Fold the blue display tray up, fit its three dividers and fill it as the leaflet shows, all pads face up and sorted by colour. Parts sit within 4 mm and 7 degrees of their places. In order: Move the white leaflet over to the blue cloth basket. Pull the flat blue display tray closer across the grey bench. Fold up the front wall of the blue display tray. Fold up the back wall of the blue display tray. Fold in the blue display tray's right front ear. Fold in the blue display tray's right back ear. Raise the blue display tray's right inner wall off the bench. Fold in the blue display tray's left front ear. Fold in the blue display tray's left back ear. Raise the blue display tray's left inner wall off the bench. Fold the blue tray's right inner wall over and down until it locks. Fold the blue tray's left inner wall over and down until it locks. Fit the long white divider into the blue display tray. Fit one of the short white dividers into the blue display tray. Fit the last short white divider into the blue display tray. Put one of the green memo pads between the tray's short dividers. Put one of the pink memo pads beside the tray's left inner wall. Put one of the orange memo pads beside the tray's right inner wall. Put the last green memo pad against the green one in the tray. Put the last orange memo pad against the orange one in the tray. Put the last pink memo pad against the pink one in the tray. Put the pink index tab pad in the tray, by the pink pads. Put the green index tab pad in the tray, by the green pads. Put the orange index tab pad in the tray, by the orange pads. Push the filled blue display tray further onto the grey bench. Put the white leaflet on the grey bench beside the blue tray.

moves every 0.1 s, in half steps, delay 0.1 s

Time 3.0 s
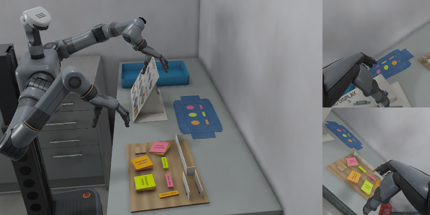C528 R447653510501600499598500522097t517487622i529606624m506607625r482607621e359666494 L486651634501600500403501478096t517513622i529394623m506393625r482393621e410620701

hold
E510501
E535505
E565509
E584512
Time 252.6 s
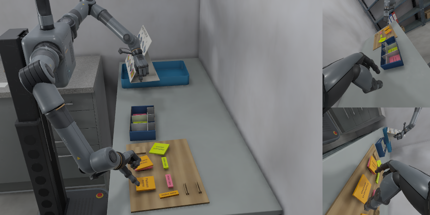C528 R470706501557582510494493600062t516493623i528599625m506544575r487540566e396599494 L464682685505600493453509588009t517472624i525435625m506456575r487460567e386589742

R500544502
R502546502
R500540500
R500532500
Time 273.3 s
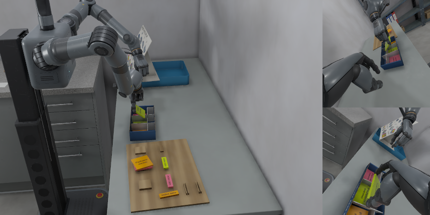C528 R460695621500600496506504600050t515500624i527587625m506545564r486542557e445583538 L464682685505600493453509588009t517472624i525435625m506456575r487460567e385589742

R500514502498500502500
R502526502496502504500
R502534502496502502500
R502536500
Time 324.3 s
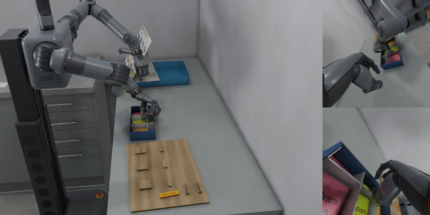C528 R480712621510588454598484490017t517523608i526568609m506543567r487541560e450628566 L465682685505600493453509588009t517472624i525435625m506456575r487460567e385589742

Rm500500506r500499506
Rm500500506
hold
hold
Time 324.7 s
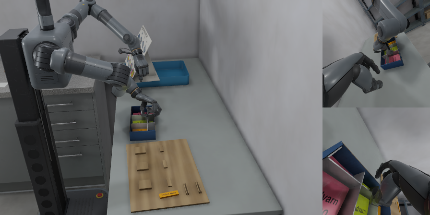C528 R480712621510588454598484490017t517523608i526569609m506544574r487540566e450628566 L465682685505600493453509588009t517472624i525435625m506456575r487460567e385589742

Re494520490
R500500502r500500501e483550476
Re473568471
Re465574473
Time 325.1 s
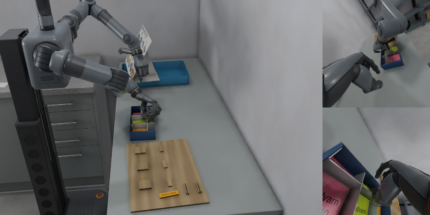C528 R480712622509588454598484490017t517523608i526569609m506544575r487540567e447637562 L464683685505600493453509588009t517472624i525435625m506456575r487460567e385589742

Re459574477
Re453574483
R498500500e450570490
Re448566496
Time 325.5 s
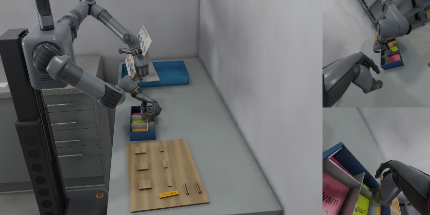C528 R480712621509588454598484489017t517523608i526569609m506544575r487540567e437653558 L465682685505600493453509588009t517472624i525435625m506456575r487460567e385589742

Re446562502
R500502500e442558506
R500502502e440554512
Re439550518
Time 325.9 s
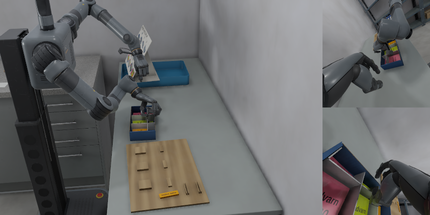C528 R480712621509588453598484489017t517523608i526569609m506544575r487540567e425666560 L465682685505600493453509588009t517472624i525435625m506456575r487460567e385589742

R498496500t500497500i500503500e446540516
R498486500e472518507
R502474490500494500500e490506488
R505462464500486500500e490502450
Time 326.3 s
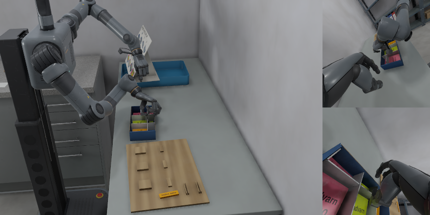C528 R480709620510588453598484491021t517521608i526572609m506544575r487540567e417671561 L464682685505600493453509588009t517472624i525435625m506456575r487460567e385589742

R506460434502476500500
R509468408502466500500
R509476394500462500500
R509478392500460502500e464450357
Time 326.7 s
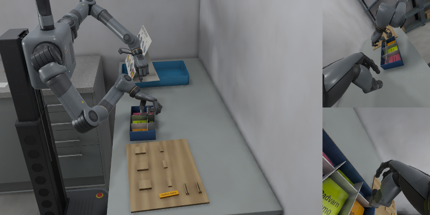C528 R482701602521588458598484514021t517521608i526572609m506544575r487540567e413668536 L465682685505600493453509588009t517472624i525435625m506456575r487460567e385589742

R511478392500460502500e458428357
R511478392500460500500e450412367
R511478390500460500500e444394378
R511478390500460502500e443378396
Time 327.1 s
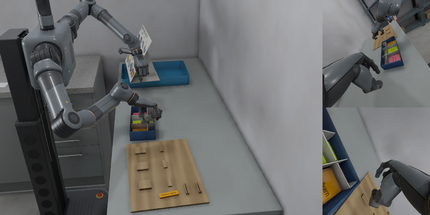C528 R485697578532588466589485544021t517520608i526572609m506544575r487540567e402649507 L465683685505600493453509588009t517472624i525435625m506456575r487460567e385589742

R511478390502460502500e443364416
R511478390502462500500e448358438
R513478390500462500500
R515478388500460502500
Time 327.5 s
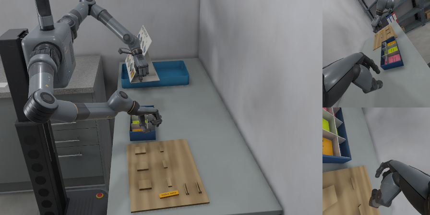C528 R487692555540588477571485568021t517520608i526572609m506544575r487540567e391619492 L464682685505600493453509588009t517472624i525435625m506456575r487460567e385589742

R514480386500460502500
R515480386500462502500
R513480386500462502500
R515478388502460502500
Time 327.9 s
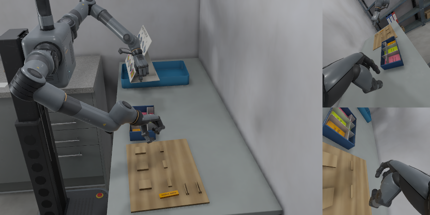C528 R490687531544589489548487587021t517520608i526572609m506544575r487540567e387602492 L464682685505600493453509588009t517472624i525435625m506456575r487460567e385589742

R515478390502460502500
R513480396500464502500
R511484402500466502500
R511484408500466502500
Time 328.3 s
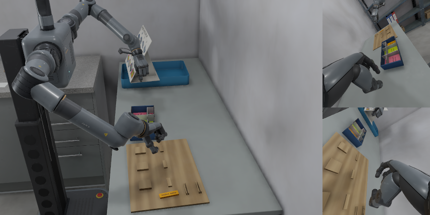C528 R493682508545589503521487597021t517520608i526572609m506544575r487540567e391605492 L465682685505600493453509588009t517472624i525435625m506456575r487460567e385589742

R511486412500468502500
R511488414498468502500
R512490424498470502500
R510492448500480502500
